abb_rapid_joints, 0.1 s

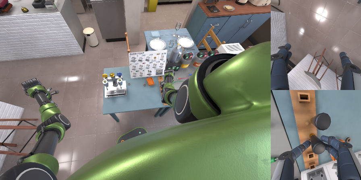R joints 42 22 48 -25 -62 -101, 441 -549 849, 10 25 -96, 33 90 27, 27, tips 0 -23 145, 12 21 146, -12 21 147. L joints 18 36 57 -13 -103 -16, 688 441 1045, 45 16 -88, -89 4 -45, 126, tips 0 75 145, 12 -74 147, -12 -74 147. Torso joints 831. Base. Head -27 63. Camera 92 -29 1816, 40 -20 -89, -45 -89 0
T_ROB_R: MoveAbsJ [41.8,21.6,48.1,-25.2,-62.2,-101.2], vmax, fine, tool0;
T_ROB_R: g_MoveTo 26.7;
T_ROB_R: Set_thumb [0.0,-22.8,145.2];
T_ROB_R: Set_index [11.5,21.1,146.4];
T_ROB_R: Set_middle [-11.5,20.8,146.7];
T_ROB_L: MoveAbsJ [17.7,36.3,56.9,-12.6,-103.0,-16.2], vmax, fine, tool0;
T_ROB_L: g_MoveTo 126.1;
T_ROB_L: Set_thumb [0.0,75.2,145.4];
T_ROB_L: Set_index [11.5,-74.1,146.5];
T_ROB_L: Set_middle [-11.5,-74.1,146.5];
Set_torso [830.8];
Set_base [0.0,0.0,0.0];
Set_head [-26.6,63.0];

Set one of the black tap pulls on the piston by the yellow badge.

T_ROB_R: g_MoveTo 19.8;
T_ROB_R: Set_thumb [0.0,-20.9,145.3];
T_ROB_R: Set_index [11.5,18.0,146.4];
T_ROB_R: Set_middle [-11.5,17.1,146.7];
Set_base [0.2,0.0,0.0];
Set_head [-26.8,63.0];
